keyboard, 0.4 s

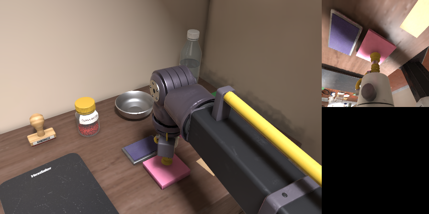R 30 447 403, 0 100 0, 99 0 -17, 0. Camera 1301, 2 60 80, 100 -4 0

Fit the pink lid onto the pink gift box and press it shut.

> f15
